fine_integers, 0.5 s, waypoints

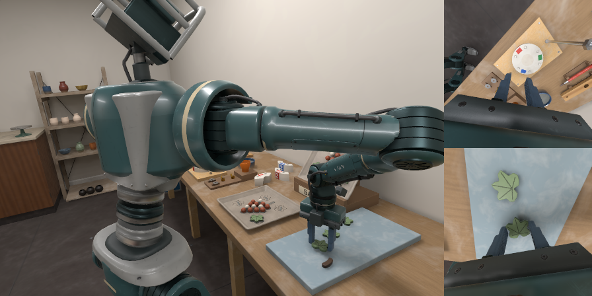R 321 -322 42, 0 1 -100, -3 -100 -1, 45. L 591 460 222, 1 -1 -100, 99 17 1, 30. Base. Camera -326 -569 528, 70 66 -27, 66 -75 -8
32108,-32165,4232,-31326,492,-31,4472,59078,45982,22202,20166,23971,-6,2990,0,0,0

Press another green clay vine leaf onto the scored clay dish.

35029,-27632,8312,-31357,323,-2,4185,59062,45990,22214,20193,23819,-104,2990,6,9,0
